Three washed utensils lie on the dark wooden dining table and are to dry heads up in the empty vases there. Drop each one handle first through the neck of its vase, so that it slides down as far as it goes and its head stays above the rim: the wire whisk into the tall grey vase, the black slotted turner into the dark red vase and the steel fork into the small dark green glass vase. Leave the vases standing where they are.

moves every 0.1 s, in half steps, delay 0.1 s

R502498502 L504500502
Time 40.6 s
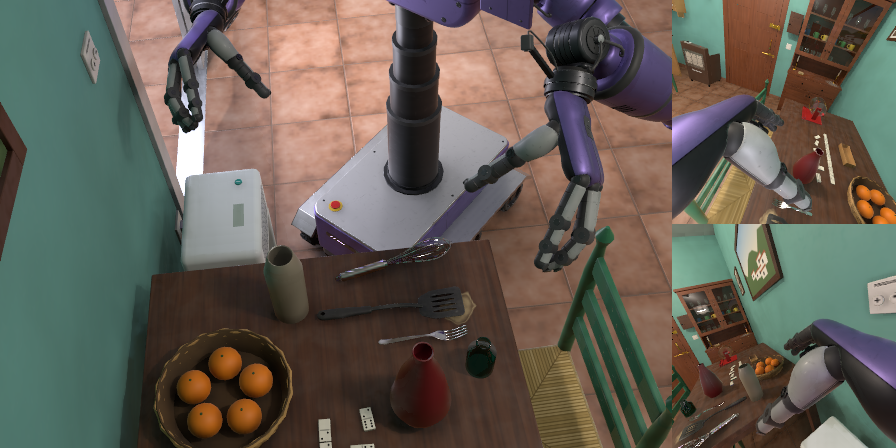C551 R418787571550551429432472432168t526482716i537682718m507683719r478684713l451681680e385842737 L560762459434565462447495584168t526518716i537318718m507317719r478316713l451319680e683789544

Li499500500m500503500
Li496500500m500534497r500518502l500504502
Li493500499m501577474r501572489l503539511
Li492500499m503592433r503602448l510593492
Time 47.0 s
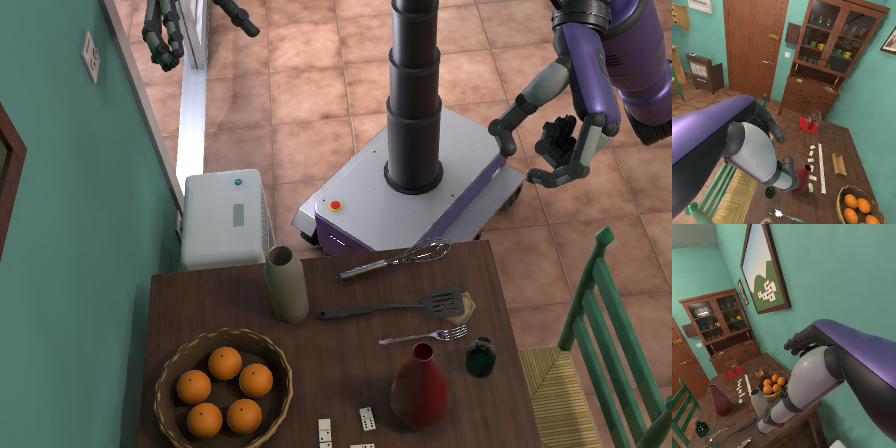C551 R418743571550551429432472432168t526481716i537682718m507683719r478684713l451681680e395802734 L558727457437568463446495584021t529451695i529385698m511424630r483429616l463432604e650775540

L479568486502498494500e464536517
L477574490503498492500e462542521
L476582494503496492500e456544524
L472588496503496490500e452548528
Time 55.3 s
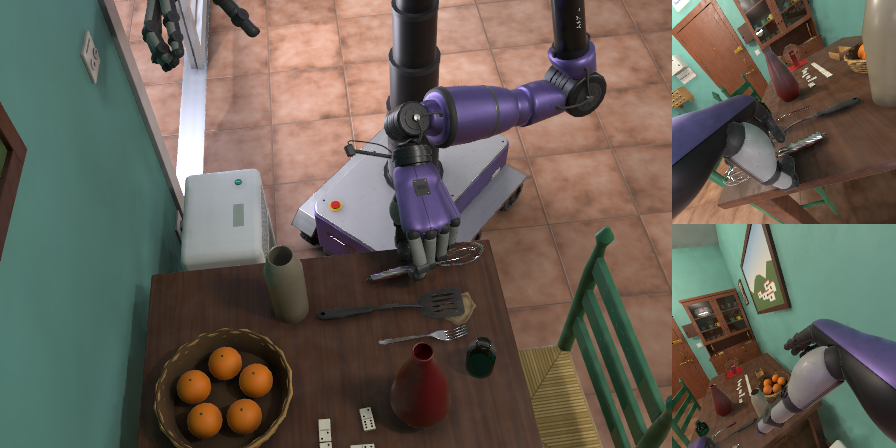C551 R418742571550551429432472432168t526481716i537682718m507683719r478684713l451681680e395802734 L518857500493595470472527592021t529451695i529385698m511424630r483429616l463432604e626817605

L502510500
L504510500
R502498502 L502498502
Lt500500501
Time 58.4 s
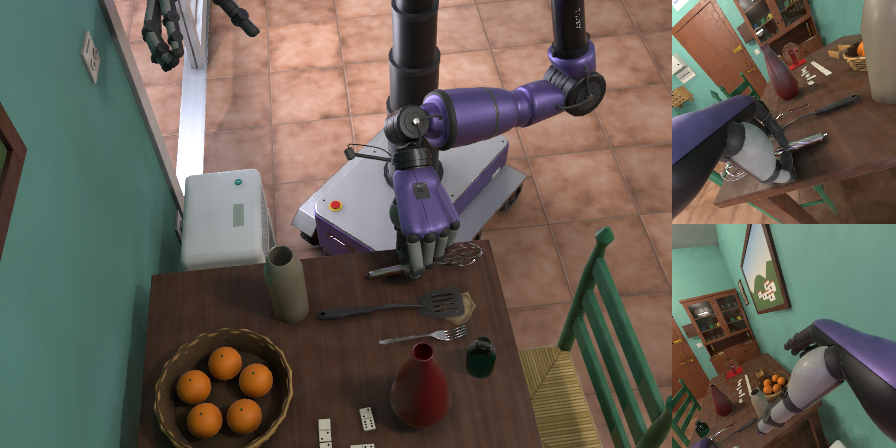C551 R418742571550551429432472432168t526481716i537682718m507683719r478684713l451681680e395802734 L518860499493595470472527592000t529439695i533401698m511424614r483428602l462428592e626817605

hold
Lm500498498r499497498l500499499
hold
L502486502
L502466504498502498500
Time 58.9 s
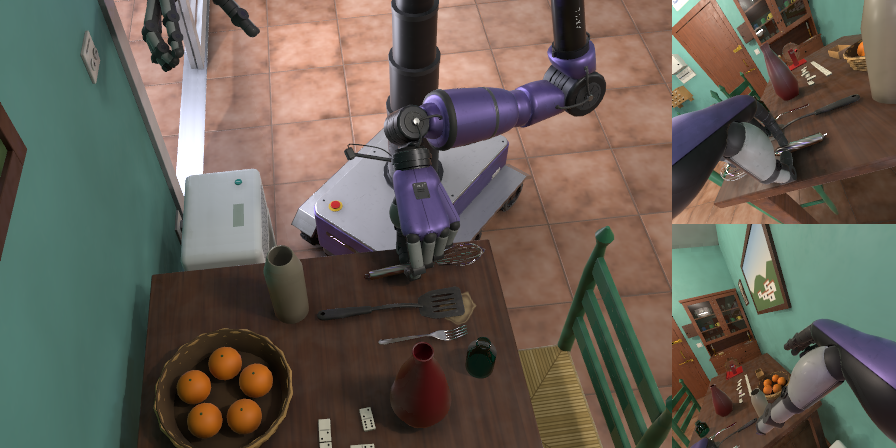C551 R418742571550551429432472432168t526481716i537682718m507683719r478684713l451681680e395802734 L518860499493595470472527592002t529439695i533401698m511421610r482425598l461427589e626817605

L500444504497506492500
L496430504495510486500e474498456
L490426501494514479500e473496442
L486430499492518475500e471494437
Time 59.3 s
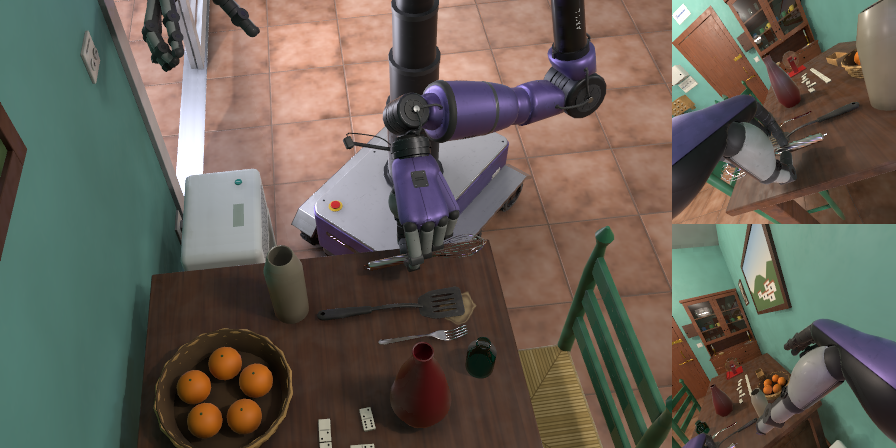C551 R418742571550551429432472432168t526481716i537682718m507683719r478684713l451681680e395802734 L518849500497595468478531593002t529439695i533401698m511421610r482425598l461427589e626816602

L486434499490522473500e473494436
L486434501488522471500t505478491e477490436
L486436501488522471500e477488436
L486434501490522471500e477486436
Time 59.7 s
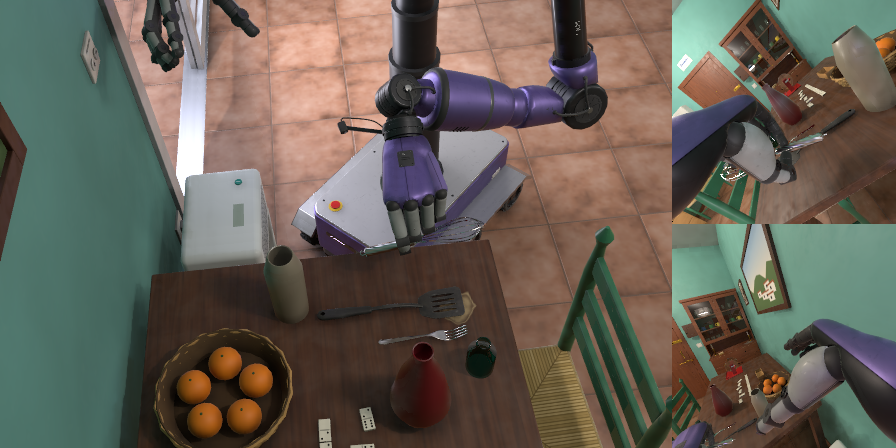C551 R418743571550551429432472432168t526481716i537682718m507683719r478684713l451681680e395802734 L516834499511591459499541591002t529439695i533401698m511421610r482425598l461427589e624814591

L484436499490522471500
L480436498490524473500
L474438496490524473500
L468438493490522473500
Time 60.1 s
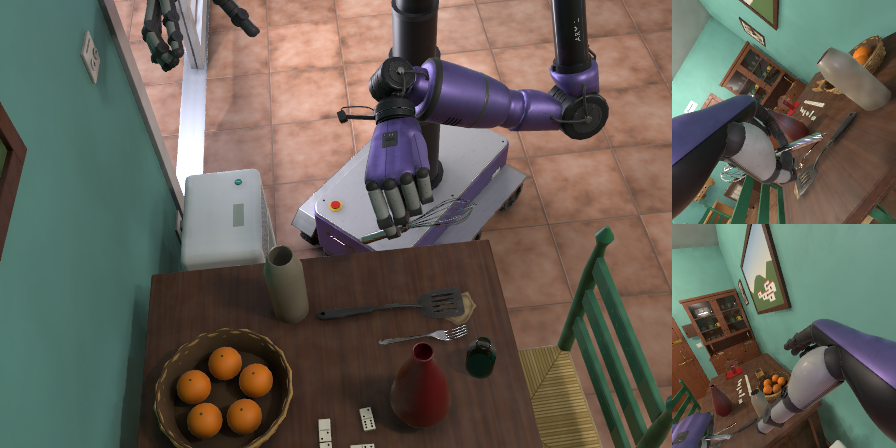C551 R418742571550551429432472432168t526481716i537682718m507683719r478684713l451681680e395802734 L513820498523583449524547585002t530439695i533401698m511421610r482425598l461427589e622811579

L461440491490522473500e455480434
L453442488490522473500e453478432
L445444485490524473500e447476435
L437444483490524473500e443476439
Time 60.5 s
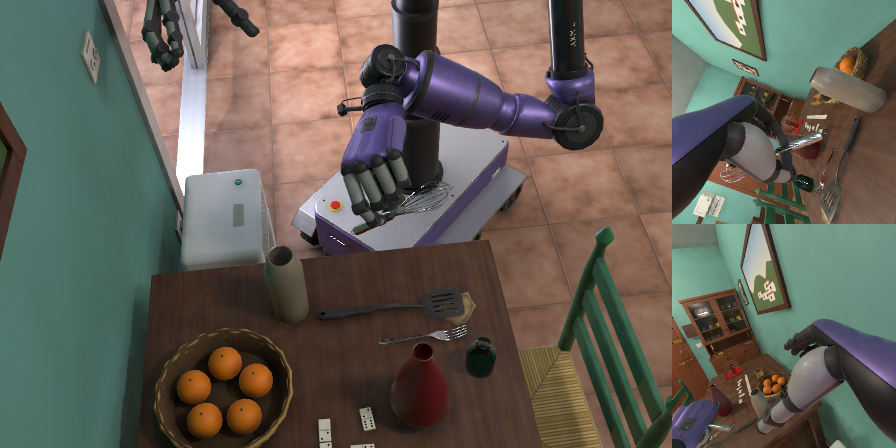C551 R418742571550551429432472432168t526481716i537682718m507683719r478684713l451681680e395802734 L505806496531572437547546575002t530439695i533401698m511421610r482425598l461427589e615807567

L429444480488524475500e439472439
L422446478490524475500
L416448473490524475500
L414446473490526475500
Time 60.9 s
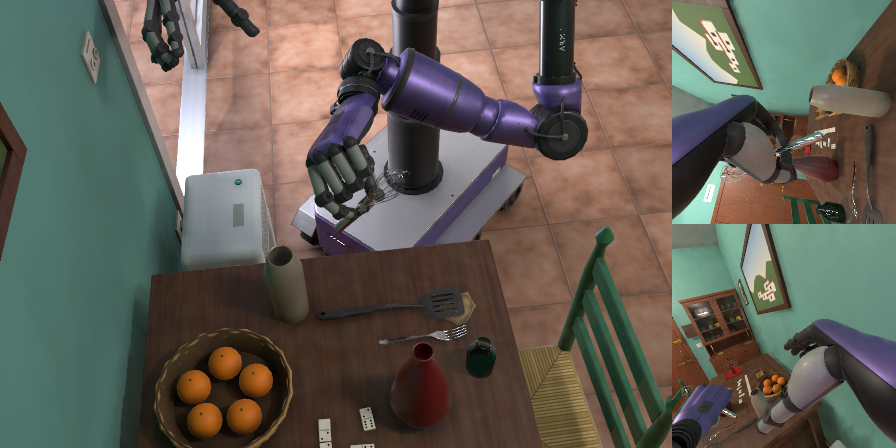C551 R418742571549551429432472432168t526481716i537682718m507683719r478684713l451681680e395802734 L490794490535558426568538562002t530439695i533401698m511421610r482425598l461427589e602802555

L414446473490526475500e444458443
L414448473490528475500e446454443
L414450473490528477500e452454448
L416452473490528477500e458454450
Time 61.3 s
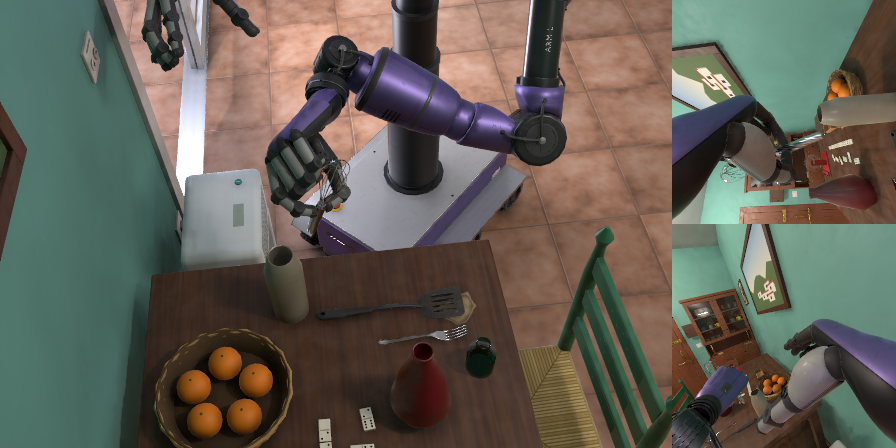C551 R418742571549551429432472432168t526481716i537682718m507683719r478684713l451681680e395802734 L471782483534543417584525547002t530439695i533401698m511421610r482425598l461427589e588794544

L428464476490526479500e469458457
L443486481493524483500e485468469
L461502487495520488500e500478478
L475508492495516492500
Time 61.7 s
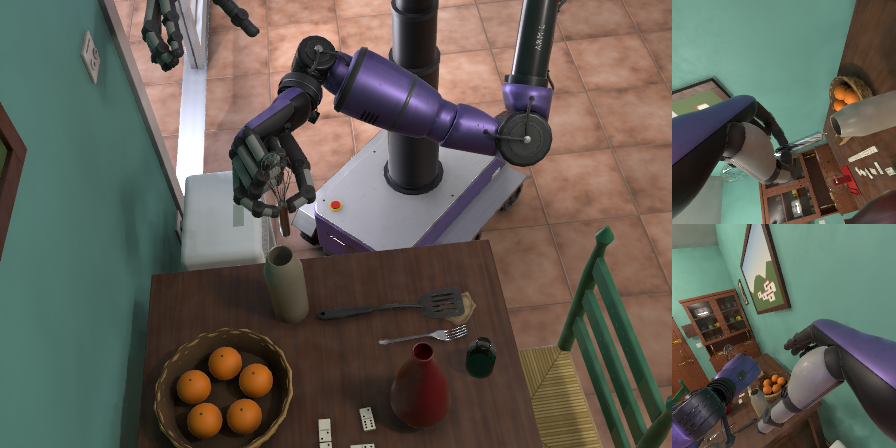C551 R418742571549551429432472432168t526481716i537682718m507683719r478684713l451681680e395802734 L454775477528531409594510533002t530439695i533401698m511421610r482425598l461427589e579786536

L486508495496512498500
L496504498500508500500
L502500500
Lt506478491
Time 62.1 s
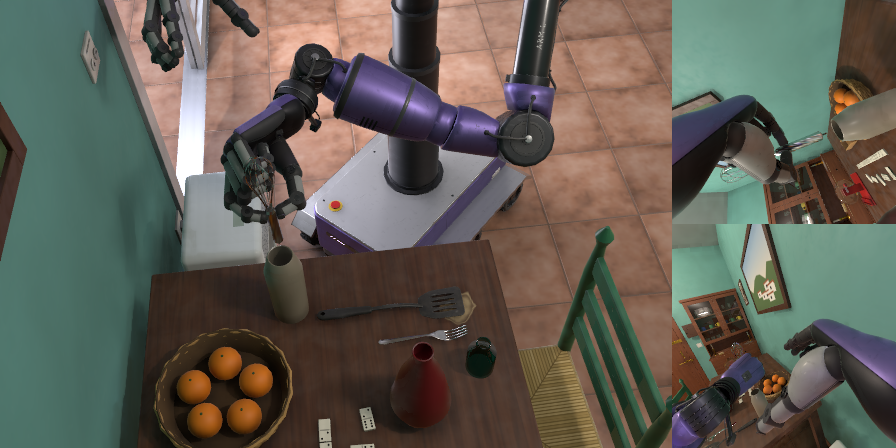C551 R418742571550551429432472432168t526481716i537682718m507683719r478684713l451681680e395802734 L450776476524527407596506526002t530439695i533401698m511421610r482425598l461427589e580784534

hold
L500506500498502502500
L502518496494500503500
L502532494492500505500
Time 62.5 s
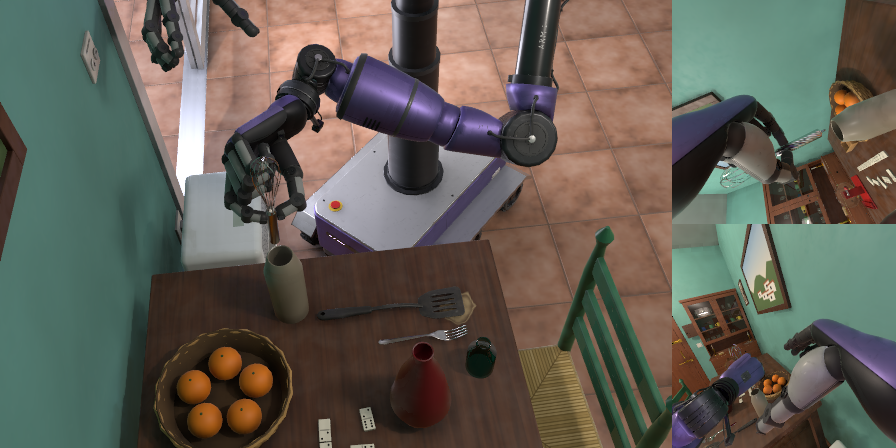C551 R418742571550551429432472432168t526482716i537682718m507683719r478684713l451681680e395802734 L450777475522528406597507525002t532439695i533401698m511421610r482425598l461427589e582784534

L502540498492500503500
L504546504492502501500
L503550506494502502500e505510510
L503552506496502502500e503510510
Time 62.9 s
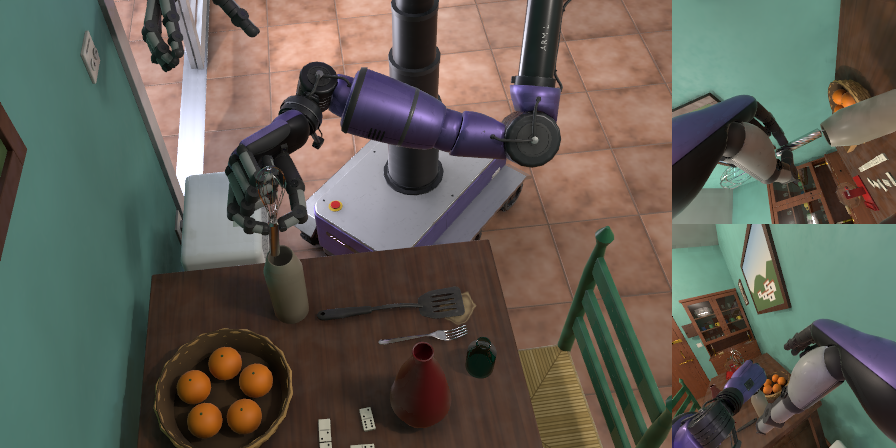C551 R418742571550551429432472432168t526482716i537682718m507683719r478684713l451681680e395802734 L450785474522523405596511525002t532439695i533401698m511421610r482425598l461427589e585788537

L504550504496500502500e499510512
L504546504e497510510
L502540506498502500500e495508510
L502534506498502500500e493506507
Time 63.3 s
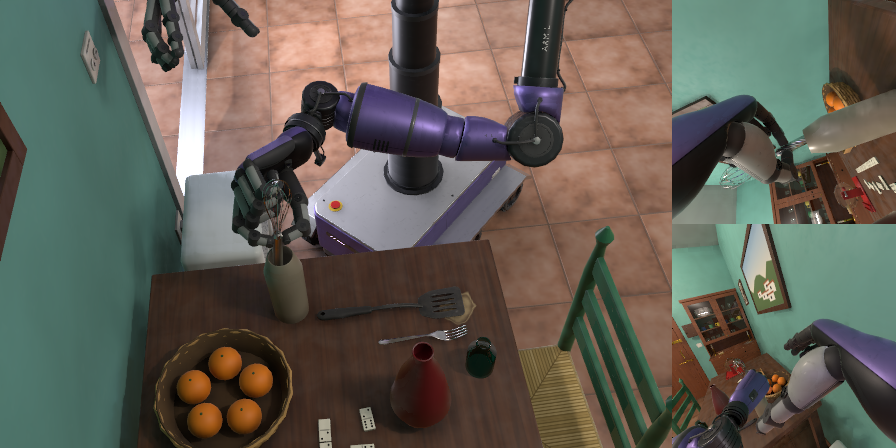C551 R418742571550551429432472432168t526482716i537682718m507683719r478684713l451681680e395802734 L450796475522521405596513525002t532439695i533401698m511421610r482425598l461427589e587791540

L504526504
L504514502t503478492i503522488
L502504502
hold
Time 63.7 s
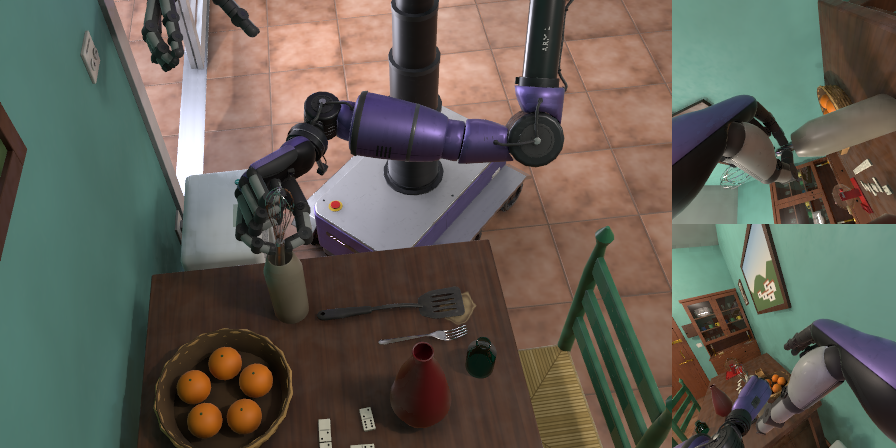C551 R418742571550551429432472432168t526482716i537682718m507683719r478684713l451681680e395802734 L451802476521519404596514524002t532439695i533401698m511421610r482425598l461427589e589792542

hold
Lt503480492
Lt501490497i500511495
Lt500501500i500500501l500500501
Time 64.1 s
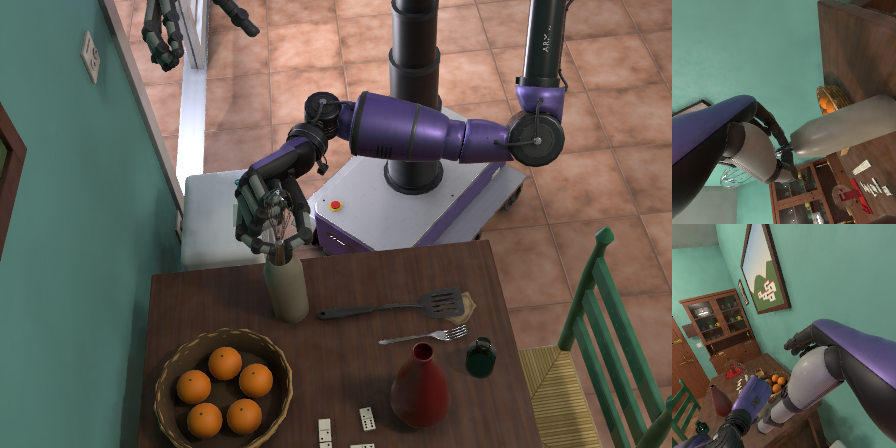C551 R418742571550551429432472432168t526481716i537682718m507683719r478684713l451681680e395802734 L451803476521520404596514524002t532439695i533401698m511421610r482425598l461427589e589792541

L500498502498500500500t500502500i500499500l500500501
Lt500502499i501497499l501500500
Lt500503500i500497499l501500500
Lt499508500i499489499m500502506r500503504l501502503
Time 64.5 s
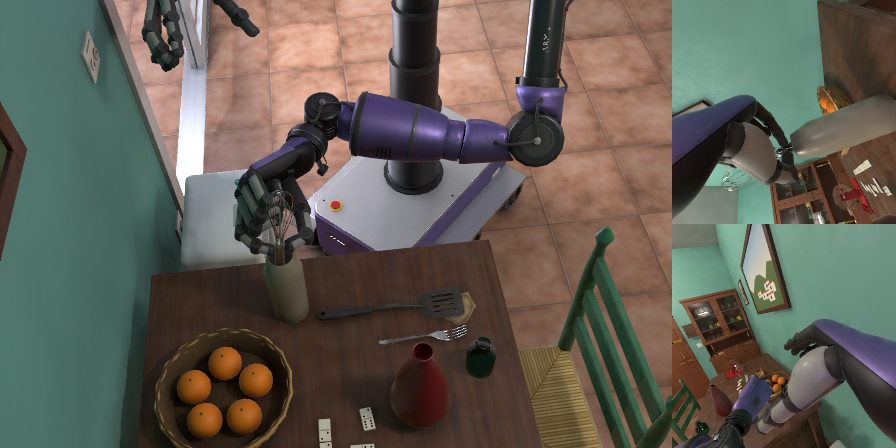C551 R418742571550551429432472432168t526481716i537682718m507683719r478684713l451681680e395802734 L450803475521519404596514524006t532442695i532398698m511421610r482425598l460427589e589792542

Lt498515503i497482501m500501510r501505506l501502506
Lt496517512i495480511m500501510r500503510l502503509
Lt494514513i494484512m500500511r500501506l501501504
Lt495517511i495488511m500501509r500501504l502503506
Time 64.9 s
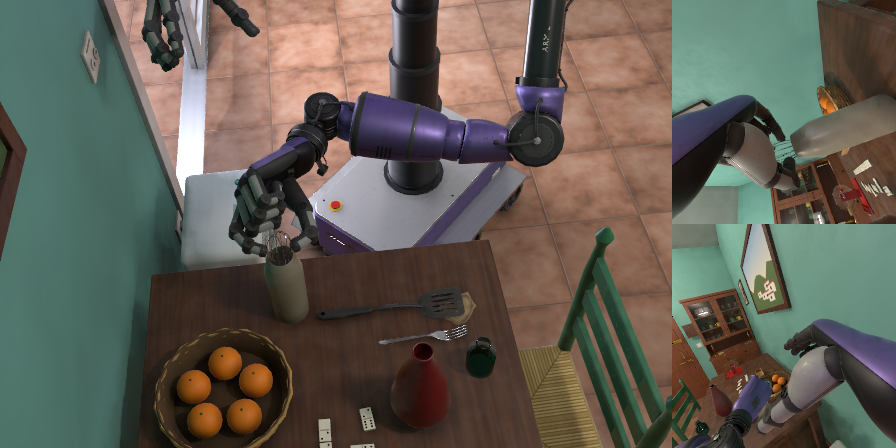C551 R418742571550551429432472432168t526481716i537682718m507683719r478684713l451681680e395802734 L450803476521519404596514524031t529457700i529379702m511423619r483429605l462429595e589792542

Lt498503503i499499503m499501507r500500504l501502505
Lt500498500i501504500r500500504l501502505
Lt500494497i501505498m500500502r500500504l501500503
Lt501496498r500500504l501500502
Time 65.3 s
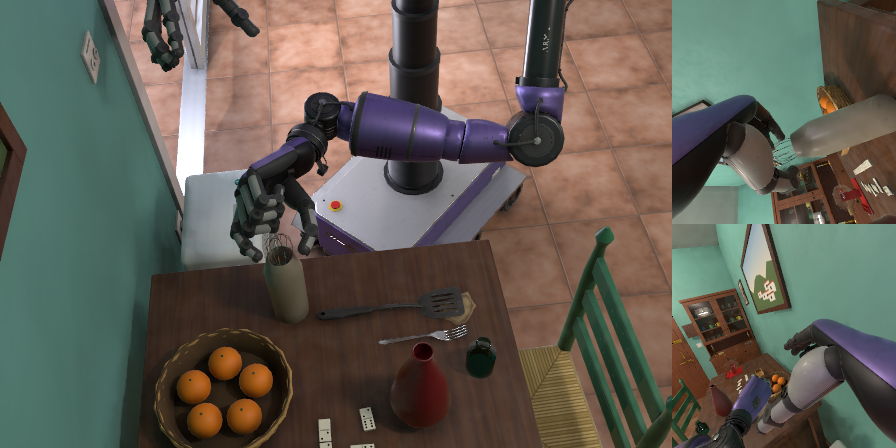C551 R418742571550551429432472432168t526481716i537682718m507683719r478684713l451681680e395802734 L450802475521519404596514524042t526466711i526371711m511424629r483430611l462432602e589792542

Lt501498499
Li500501500
hold
hold
L498492520504498504500
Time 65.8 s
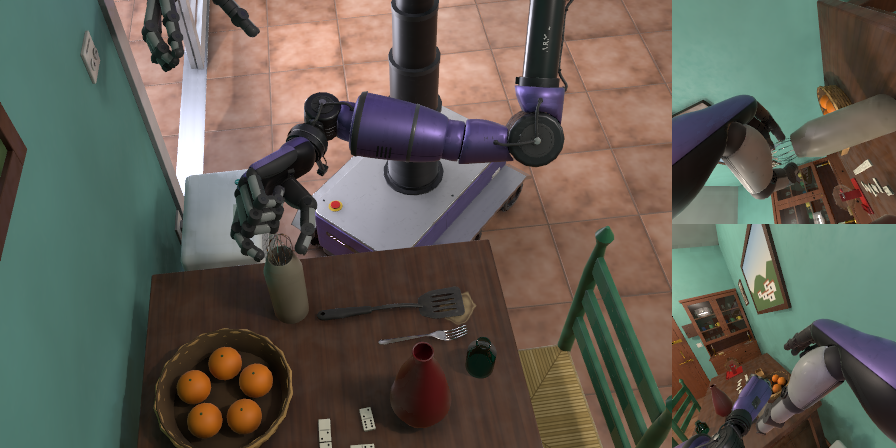C551 R418742571550551429432472432168t526481716i537682718m507683719r478684713l451681680e395802734 L450803475521519404596514524037t527462708i526374710m511424630r483430615l463432604e589792542

L495488540505494508500
L489482561507492513500
L484480575509490515500
L479474589511488517500e428522548
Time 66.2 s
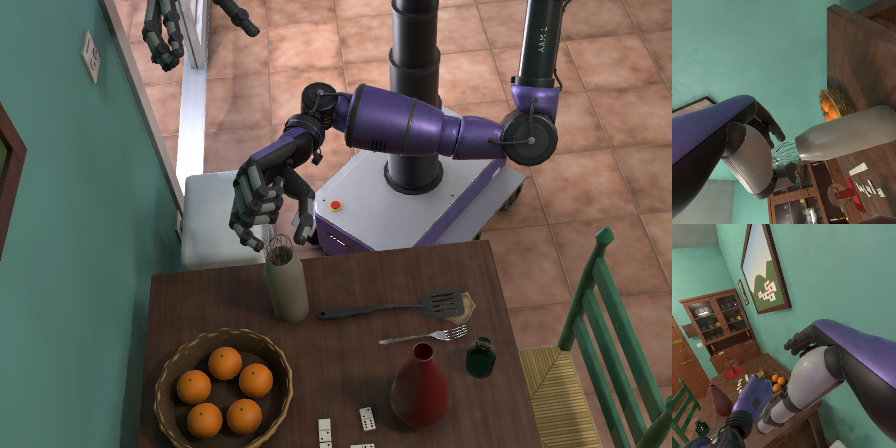C551 R418742571550551429432472432168t526481716i537682718m507683719r478684713l451681680e395802734 L449801483522524406594518527037t527462708i526374710m511424630r483430615l463432604e585795546

L478472599512486519500t500498497i501504492e419522556
L482474601514484521500t502492492i503512487e421524564
L491482590516482523500t503488488i503511490e429522564
L510496555516480525500t502491491i502510496
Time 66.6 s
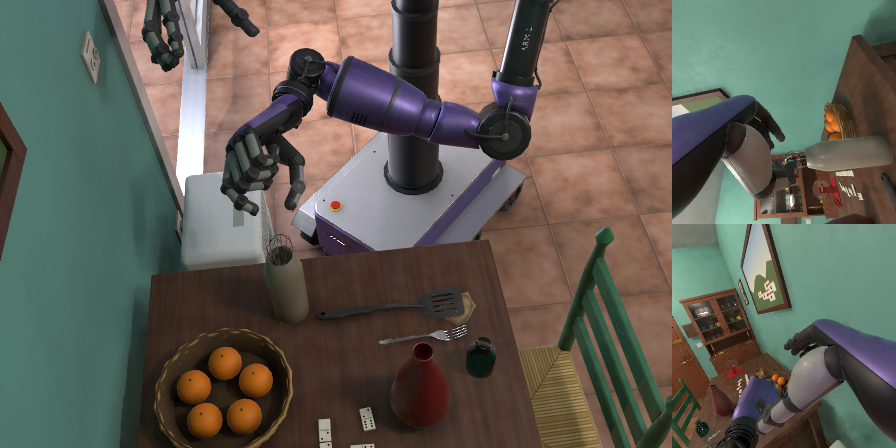C551 R418742571550551430432472432168t526481716i537682718m507683719r478684713l451681680e395802734 L445797503525538411588529537030t527459705i528380702m511424630r483430615l463432604e573801557

L531512517518480526500t501495495i501506499
L549526486518482526500t500497499i500505500
L561532471516482527500t500496500
L563536467516482527500t500496500e539514511
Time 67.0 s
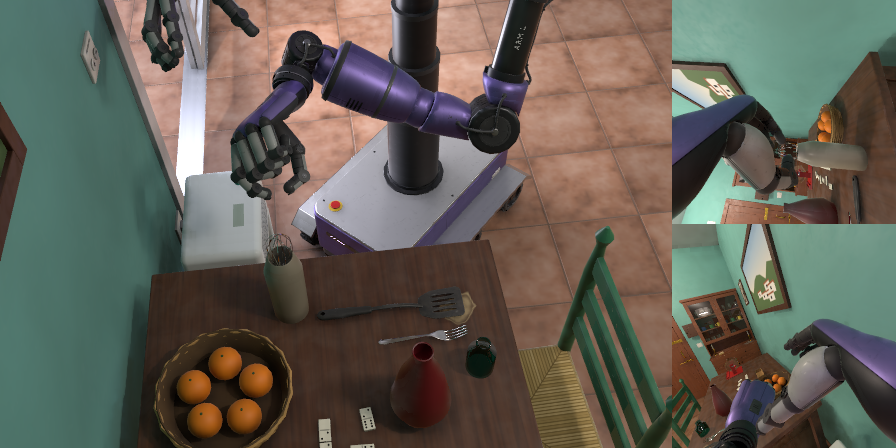C551 R418742571550551430432472432168t526482716i537682718m507683719r478684713l451681680e395802734 L451800509527556421575539553016t529449696i530390698m511424630r483430615l463432604e572806567

L561536467516482525500t499505501i500501499e537510509
L563536465516480525500t500498500e537510511
L563536465516480525500e537510513
L563536465516482525500e539510515
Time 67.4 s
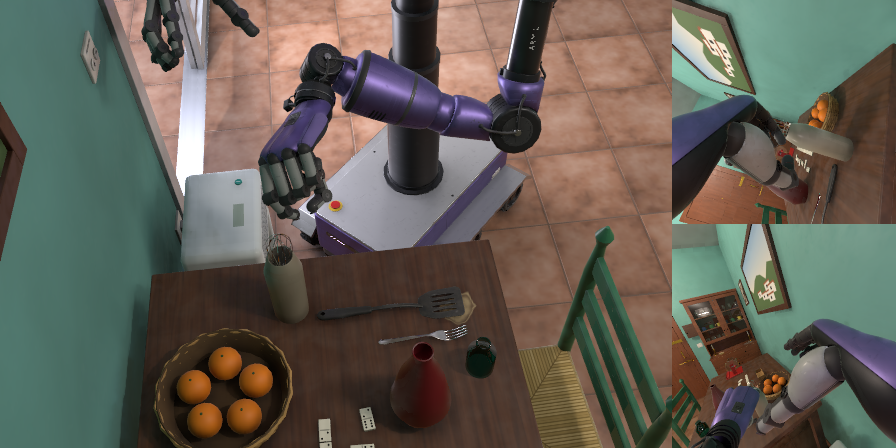C551 R418742571550550429432472432168t526482716i537682718m507683719r478684713l451681680e395802734 L464810502523572434558545568016t529449696i530391698m511424630r483430615l463432604e584809570

L565536465516482525500e539510515
L565538465516480525500t500499500e539510515
L565536465516480525500
L565536465514482525500
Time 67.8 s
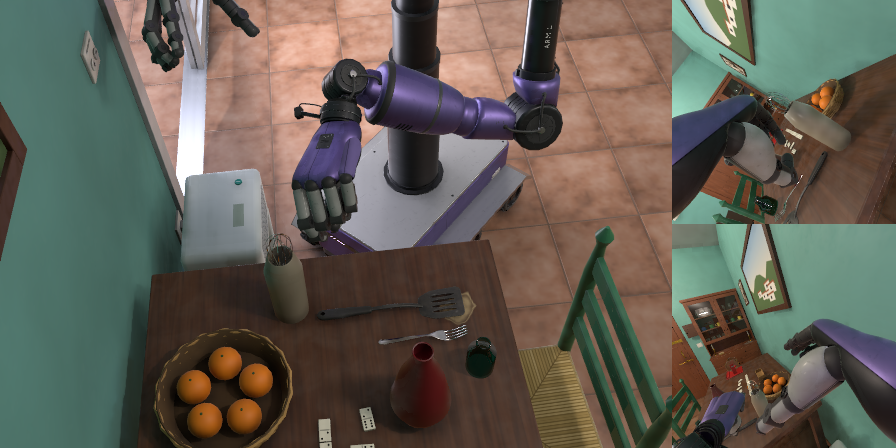C551 R418742571550551429432472432168t526481716i537682718m507683719r478684713l451681680e395802734 L477819495514584448539544581011t529445696i530391698m511424630r483430615l463432604e596812575

L565538465514482527500
L567540465514480527500e539504517
L567538465516480525500
L567538465516482525500
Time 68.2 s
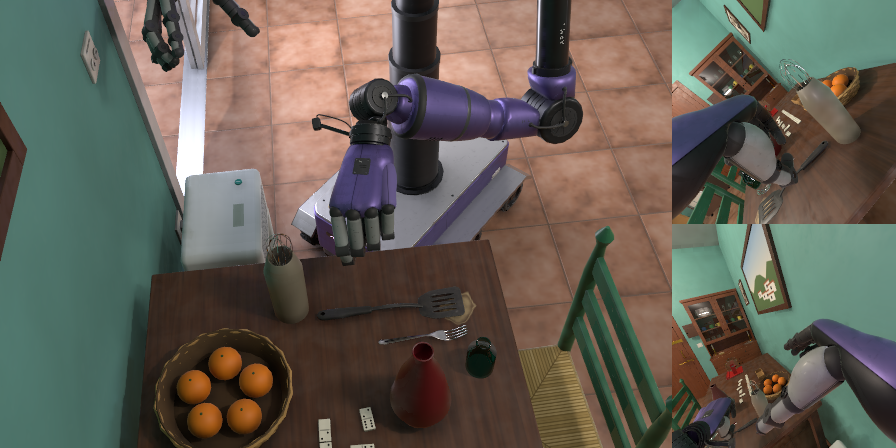C551 R418742571550551429432472432168t526481716i537682718m507683719r478684713l451681680e395802734 L490828487501592462518537591011t529444696i530391698m511424630r483430615l463432604e609814581

L567540465514482525500
L565542465514480525500e530500521
L561544467514482525500e525500516
L545552470510484521500e509502517
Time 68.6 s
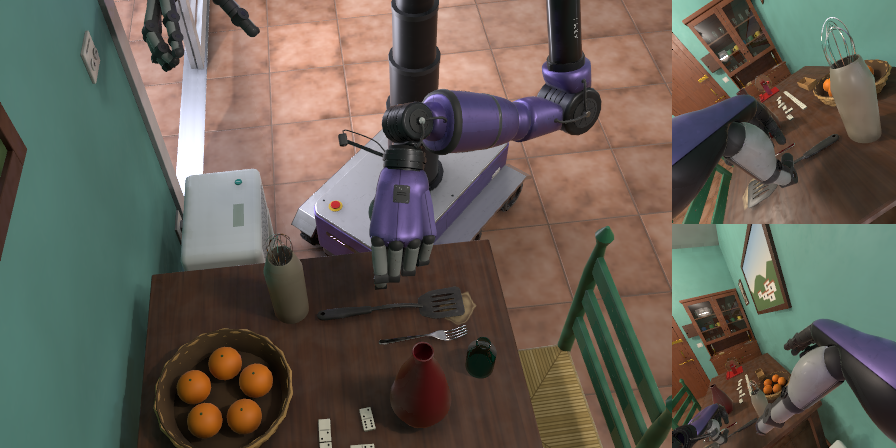C551 R418742571550551429432472432168t526481716i537682718m507683719r478684713l451681680e395802734 L503838480485596475500525597011t529444696i530391698m511424630r483430615l463432604e620814587

L524558476507486515500m499500500e491506513
L507550485503490508500
L497536494500494504500i501501500
L496518500
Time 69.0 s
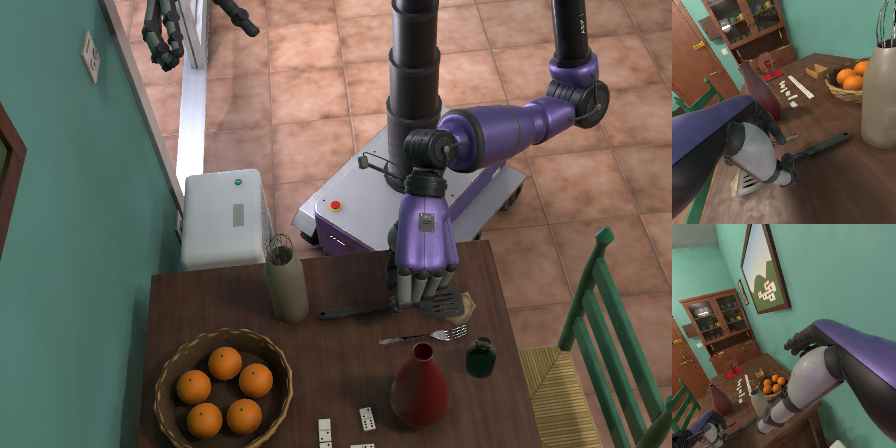C551 R418742571550551429432472432168t526481716i537682718m507683719r478684713l451681680e395802734 L508849475474595482489515598011t529444696i530391698m511424630r483430615l463432604e625814591

hold
hold
hold
L500500502
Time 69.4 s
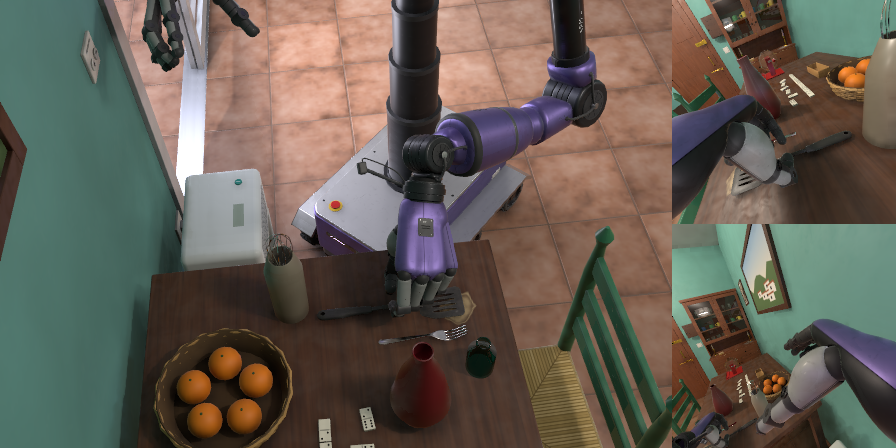C551 R418742571550551429432472432168t526481716i537682718m507683719r478684713l451681680e395802734 L508852475473594481487516598010t529444696i531391698m510424630r483430615l463432604e624815593

L500504500
L502508500500500498500
L502510500
L500508498
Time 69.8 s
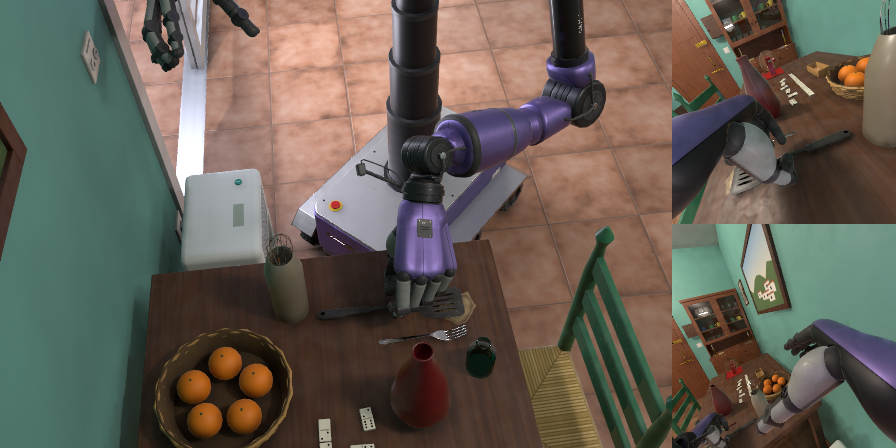C551 R418742571550551429432472432168t526482716i537682718m507683719r478684713l451681680e395802734 L507853474474595481487516598010t529444696i531391698m510424630r483430615l463432604e623815593

L500508498498502500500
L500510500
L502510502
L502510502i499500500
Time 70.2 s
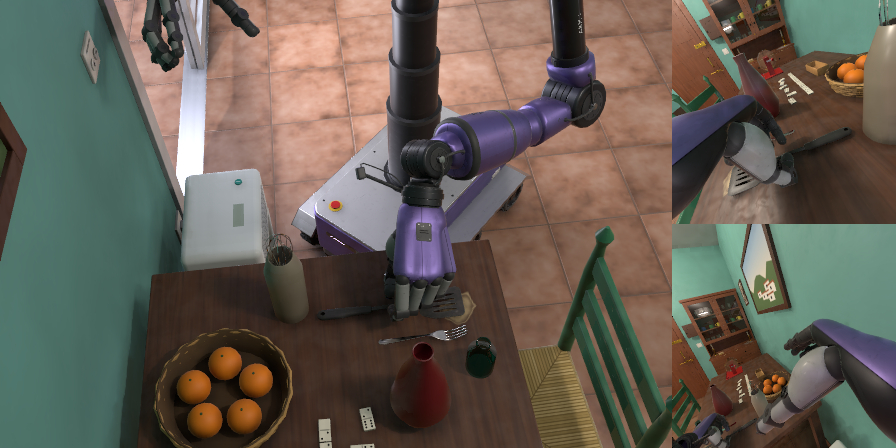C551 R418742571550551429432472432168t526481716i537682718m507683719r478684713l451681680e395802734 L507856474475595481488517598010t529444696i531392698m510424630r483430615l463432604e623815593

L502510502
L502510502
L502510502
L502510502
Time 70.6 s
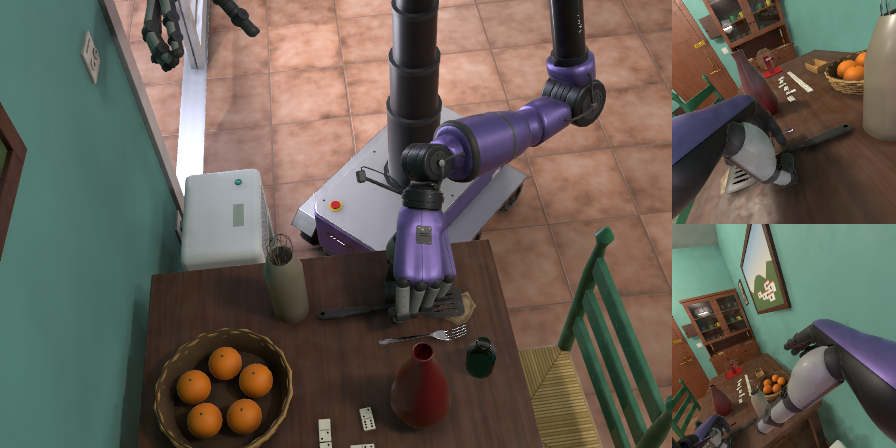C551 R418742571550551429432472432168t526481716i537682718m507683719r478684713l451681680e395802734 L507858474475595480488517598010t529444696i530391698m510424629r483430615l463432604e623815594

L502510502
L502508502i501500500
L502508502
L502496502
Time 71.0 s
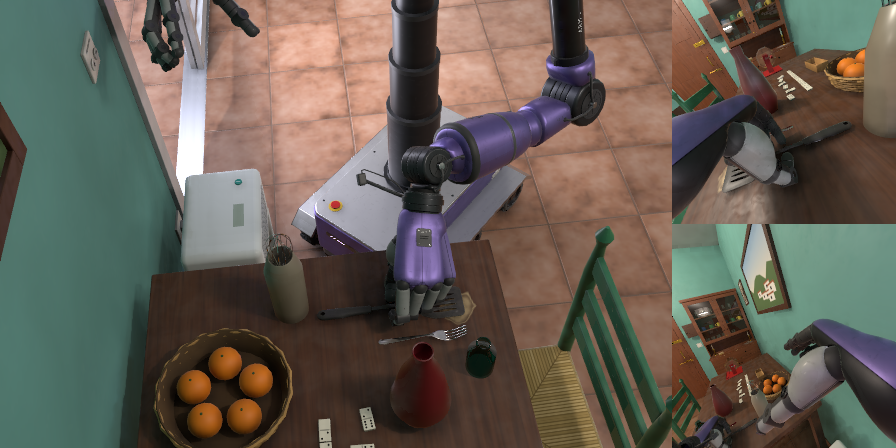C551 R418742571550551429432472432168t526482716i537682718m507683719r478684713l451681680e395802734 L507860474475595481488517598010t529444695i531391698m510424629r483430615l463432604e623815594

L502496500
L500498500i499500500
hold
Li499500500
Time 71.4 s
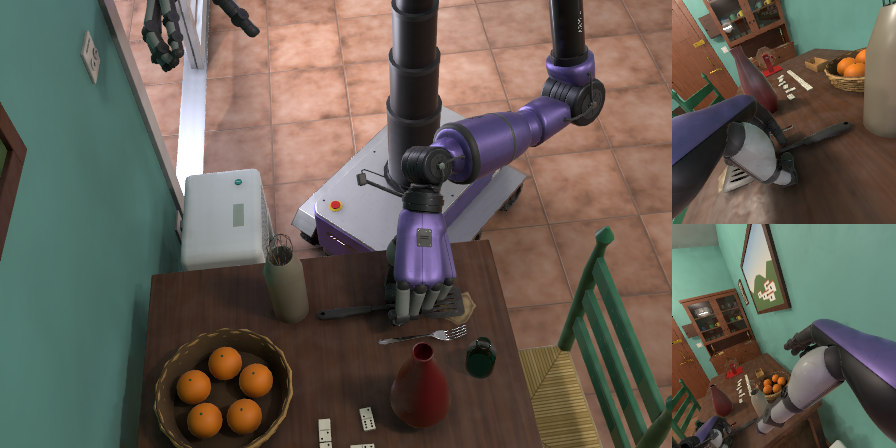C551 R418742571550551429432472432168t526481716i537682718m507683719r478684713l451681680e395802734 L507860474475595481488517598010t529444696i531391698m510424629r483430615l463432604e623815594

hold
R502498502 Lt500495500i500505500
hold
Li501505500
Lt500498500i501505500
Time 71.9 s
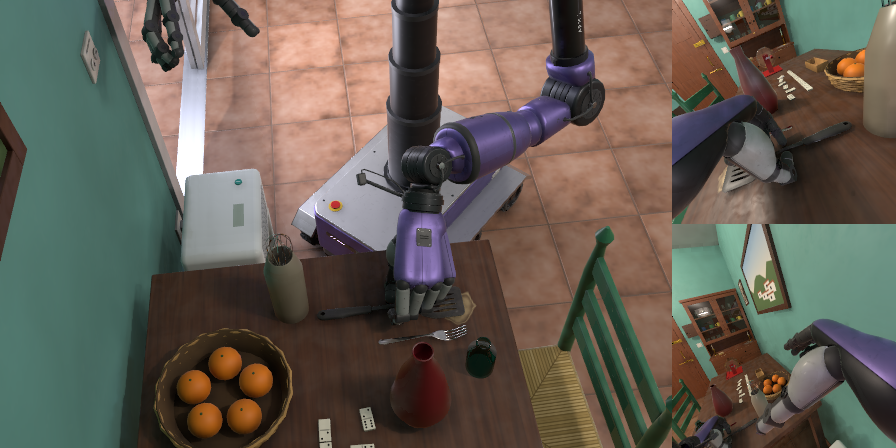C551 R418742571550551429432472432168t526481716i537682718m507683719r478684713l451681680e395802734 L507860474475595480488517598004t529440696i531395698m510424629r483430615l463432604e623815595

Li501505500
Lt500498500i501505500
Lt500497500i501506500
Lt500497500i500506500
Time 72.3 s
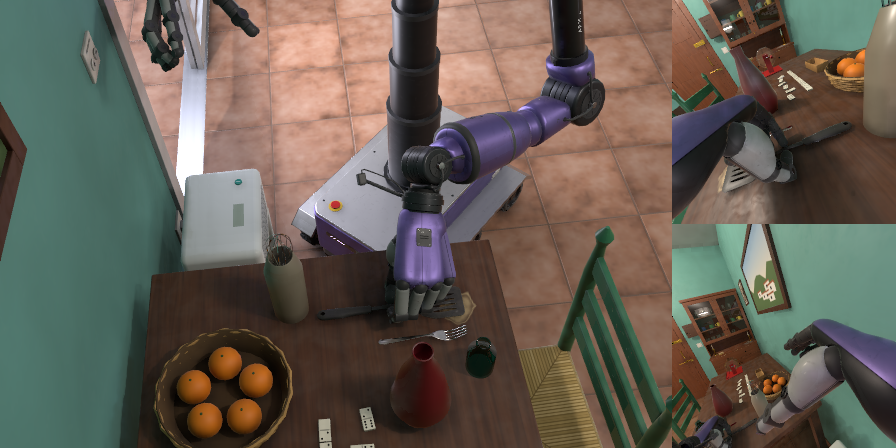C551 R418742571550551429432472432168t526481716i537682718m507683719r478684713l451681680e395802734 L507860474475595480488517598000t529438696i532400699m510424629r483430615l463432604e623815595

Lt500496500i500506500
Lt500498499i500503498
Lt501490495i501511493m501500496r500499497l500499497
Lt502481491i503519488m501501494r500500495l501499495
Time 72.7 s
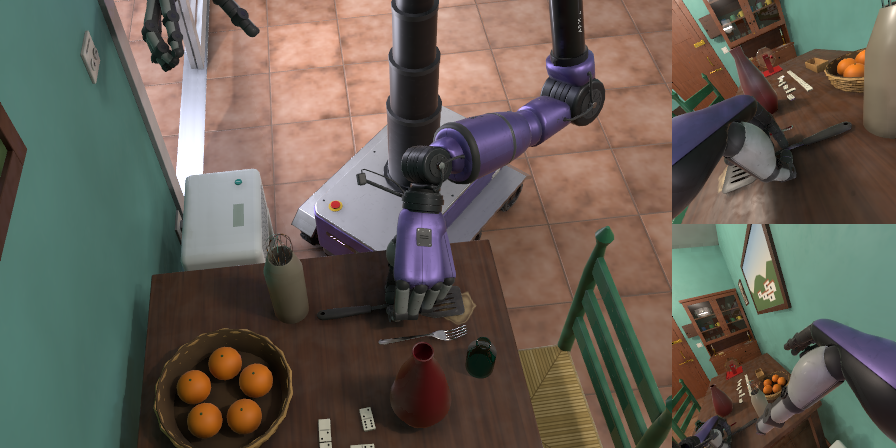C551 R418742571550551429432472432168t526481716i537682718m507683719r478684713l451681680e395802734 L507860474475595480488517598000t529435696i532404699m510424629r483430615l463432604e623815595

L500500500t503478490i504522487m500500494r500500495
Li504521488m500500494r500500495l501499496
Lt503478491m500500494r500499495l501499496
L502500502i503521488m500500495r500499495l501499496
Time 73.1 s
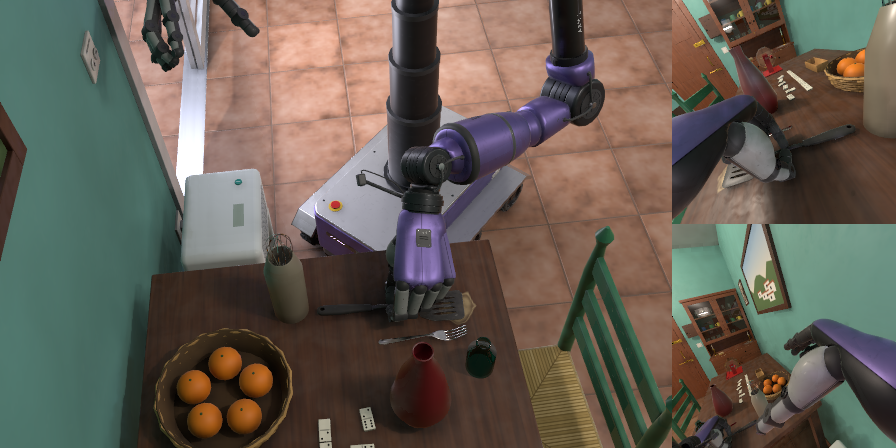C551 R418742571550551429432472432168t526481716i537682718m507683719r478684713l451681680e395802734 L507860474475595480488517598000t529434694i534406697m511424621r483429608l463430598e623815594

Lt504479491m500500495r499499495l500499496
L500502502m500500495r499499495l500499496
Li499521488m500499495r499499495l500499496
hold
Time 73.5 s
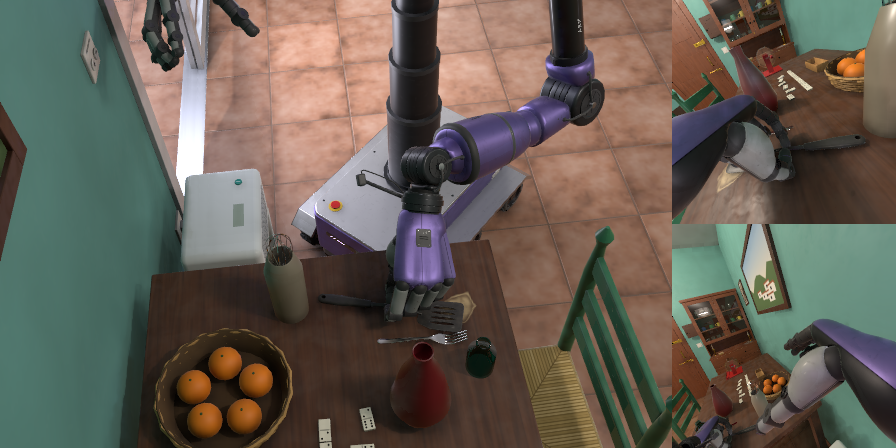C551 R418742571550551429432472432168t526481716i537682718m507683719r478684713l451681680e395802734 L507860474474595480488517598000t528433694i537406697m511424614r483429602l462429593e623816595

L502504500m500498497r500498497l500499497
hold
Lt507479491m500498498r500497498l500499499
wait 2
L504486504500500498500
